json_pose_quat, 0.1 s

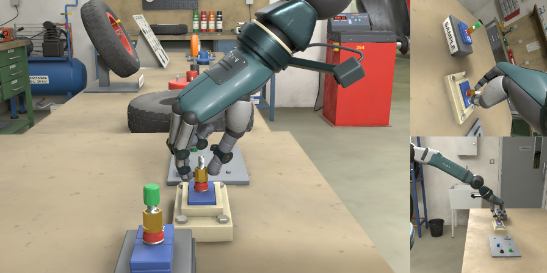R 621 -145 65, 6 -32 -95, 99 15 1, 9, tips 15 30 125, 16 64 126, 6 43 72. Camera 787 335 240, -32 -91 -26, -94 34 -1
{"arm": {"position": [0.621, -0.145, 0.065], "rotation": [0.127, 0.642, 0.749, -0.104], "gripper": 0.009, "thumb": [0.015, 0.030, 0.125], "index": [0.016, 0.064, 0.126], "middle": [0.006, 0.043, 0.072]}}

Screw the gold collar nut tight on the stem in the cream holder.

{"arm": {"position": [0.620, -0.144, 0.064], "rotation": [0.186, 0.576, 0.785, -0.134], "index": [0.015, 0.064, 0.126], "middle": [0.006, 0.043, 0.073]}}
